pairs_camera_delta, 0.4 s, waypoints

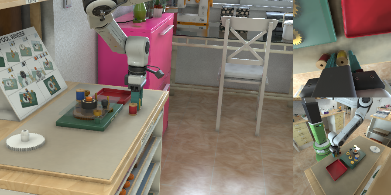R -38 27 1568, -3 95 31, 21 -30 93, 41. Base. Camera 554, 3 -95 -32

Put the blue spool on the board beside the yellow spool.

position x=-7 y=-54 z=-21 rotation rx=+0.1 ry=+0.0 rz=+0.1 | base forward=+0 left=+0 turn_left=+0.0
